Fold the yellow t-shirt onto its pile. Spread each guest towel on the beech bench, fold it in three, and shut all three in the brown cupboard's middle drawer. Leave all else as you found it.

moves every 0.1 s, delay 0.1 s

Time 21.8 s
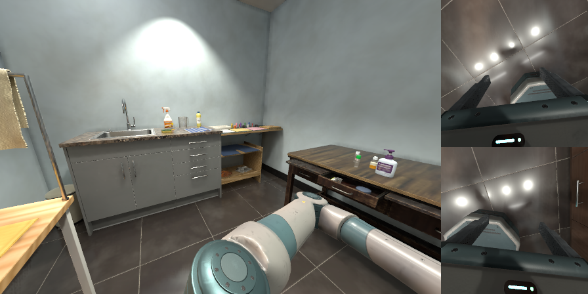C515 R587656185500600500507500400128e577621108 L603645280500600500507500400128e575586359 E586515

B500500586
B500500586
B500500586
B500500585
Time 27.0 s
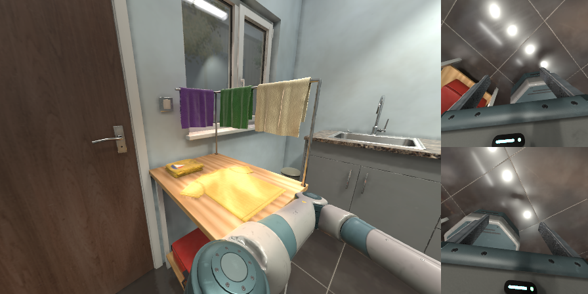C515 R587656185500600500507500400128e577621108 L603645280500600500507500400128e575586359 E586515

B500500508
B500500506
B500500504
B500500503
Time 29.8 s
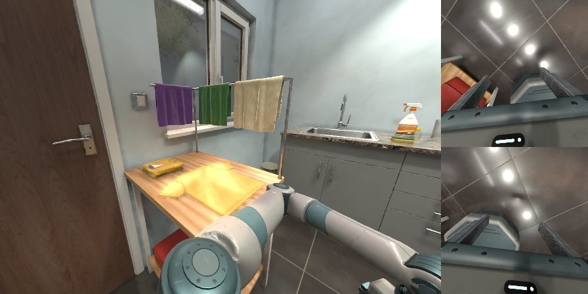C517 R595655211500600500534500406128e607620134 L585644306500600500534500406128e535586375 E570517

E349518
E341519
E341519
E351517
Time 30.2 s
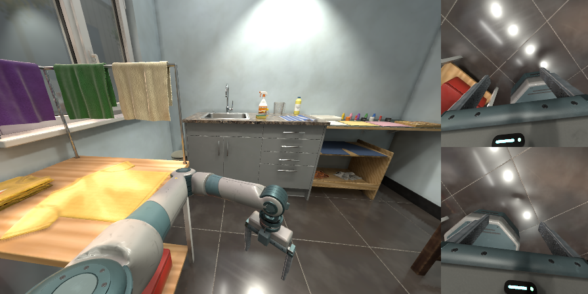C521 R588653267500600500580500440128e639619208 L527643341500600500580500440128e449584371 E537521

E369515
E395512
E427509
hold
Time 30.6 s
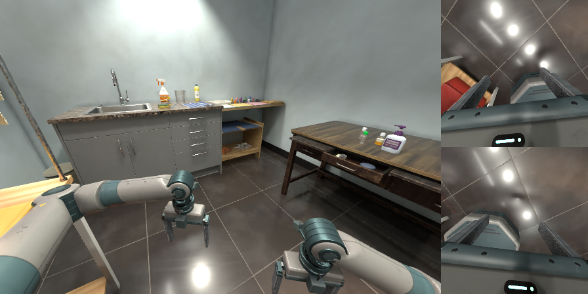C525 R551652310500600500600500494128e626617289 L459641338500600500600500494128e377582320 E504525

hold
hold
hold
hold
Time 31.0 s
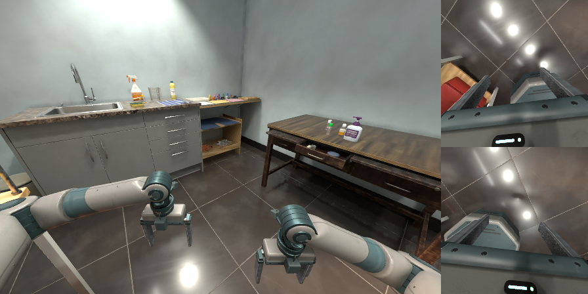C526 R546651313500600500600500500128e622617297 L453641335500600500600500500128e372582312 E500525

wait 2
E504500
E522503
E551507
E585512
E616516
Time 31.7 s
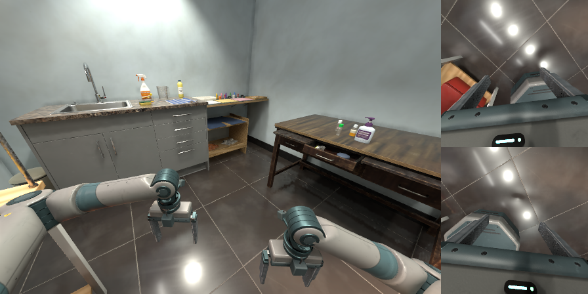C526 R552651309500600500600500492128e627617287 L461641338500600500600500492128e379582322 E505526

E638520
E649521
E649521
E637520
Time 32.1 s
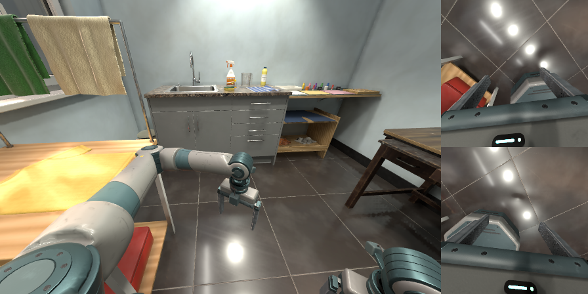C531 R590649262500600500576500436128e638615202 L533639339500600500576500436128e456580374 E540531

E615517
E582512
E547507
hold
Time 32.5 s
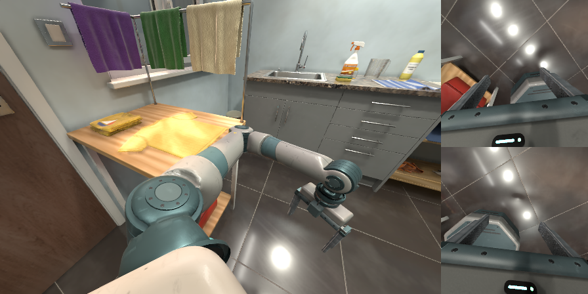C535 R596648220500600500541500409128e614613144 L578637314500600500541500409128e524579378 E566534

hold
hold
hold
hold
hold
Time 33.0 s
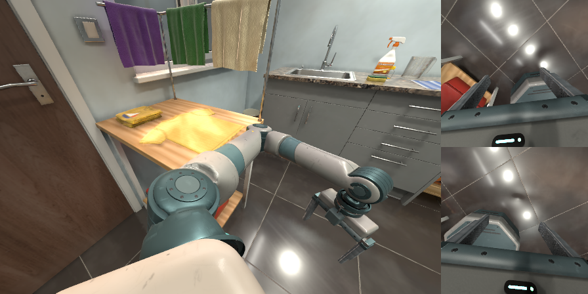C535 R595647213500600500534500406128e607613136 L584637308500600500534500406128e535578376 E570535

hold
R499497500 L499497500
R499494500e500495500 L499494500e500495500
R500489500e500490500 L499489500e500491500
R500485500e499485499 L500485500e501486499
R500481500e499481499 L500481499e501482499
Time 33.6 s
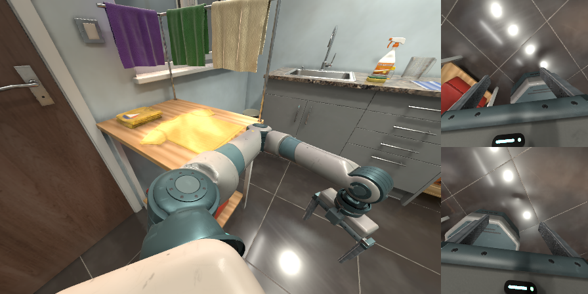C535 R595647213500600500534500406128e607613136 L584637308500600500534500406128e535578376 E570535

R499477500e499477500 L500477499e501478499
R499473499e500473500 L499473499e501474500
R499469499e501471501 L499469500e501471500
R499465499e503469502 L499465500e501469500
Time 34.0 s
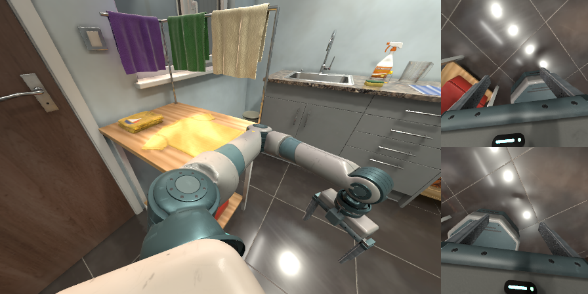C535 R595647213500600500534500406128e607614136 L584637308500600500534500406128e535579376 E570535

R500466500e502470502 L499466500e501470500
R500468500e501471501 L500467500e501471500
R500470500e500472501 L500470500e501472500
R499471500e500472500 L500471500e501472500
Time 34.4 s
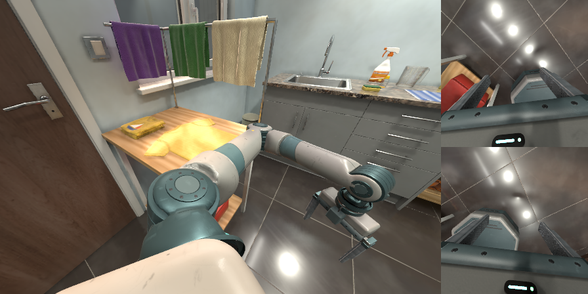C535 R595646213500600500534500406128e608613136 L584635308500600500534500406128e535579376 E570535

R499471500e500472500 L499471500e501472500
R499471500e500472500 L499471500e500472500
R499471500e500472500 L499471500e500473500
R499471500e500472500 L499471499e501473499
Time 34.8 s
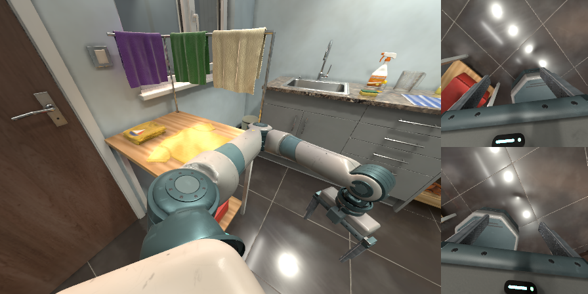C535 R595646213500600500534500406128e608613136 L584635308500600500534500406128e535578376 E570535

R499471500e500472500 L499471499e501473499
R499472500e500472500 L499472499e501473499
R499471500e500472500 L499471500e501472500
R500471500e500472500 L499471500e500472500
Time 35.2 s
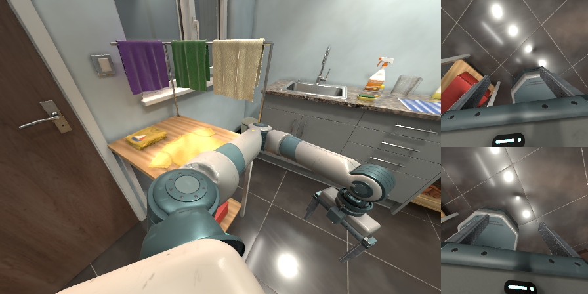C535 R595646213500600500534500406128e608613136 L584635308500600500534500406128e535578376 E570535

R500471499e500472500 L499471500e500472500
R500471499e500472500 L499471500e501473500
R499472499e500473500 L500472500e501473499
R499472500e500473500 L500471500e501473499
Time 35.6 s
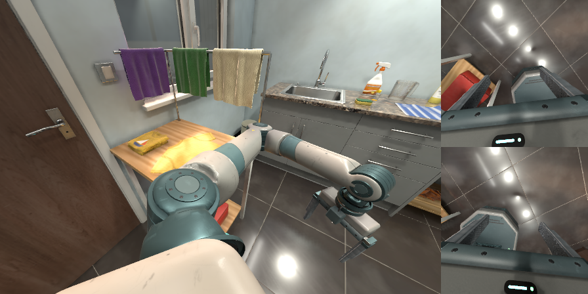C535 R595645213500600500534500406128e608612136 L584635308500600500534500406128e535577376 E570535

R499472500e500472500 L500472499e501473499
R499472500e500472500 L499472499e501473499
R499472500e500472500 L499472499e500473499
R499472500e499472500 L499472500e500473500
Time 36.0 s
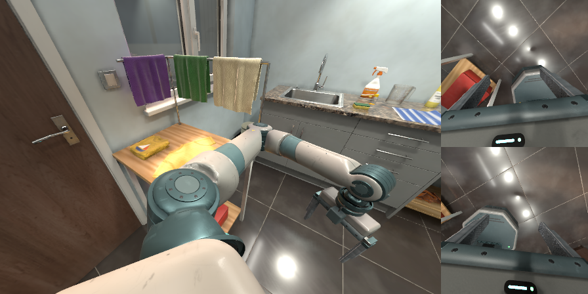C535 R595646213500600500534500406128e608612136 L584635308500600500534500406128e535577376 E570535

R499471500e499471500 L499470500e500472500
R499469500e500470500 L499469500e500471500
R499468499e500470500 L499468500e501470500
R499470499e500471500 L499470499e501471500
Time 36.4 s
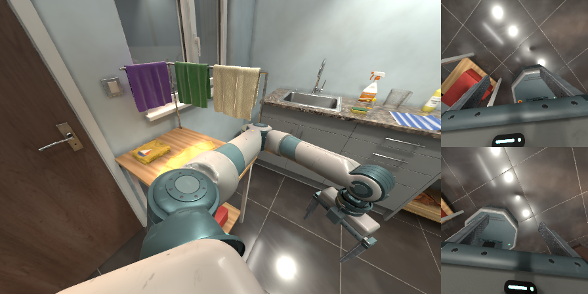C535 R595646213500600500534500406128e608612136 L584635308500600500534500406128e535578376 E570535

R499470499e500472500 L499470499e501472500
R499472500e500472500 L499472499e501473499
R500470500e500471500 L499470500e501472500
R500471500e500471500 L499471500e500472500
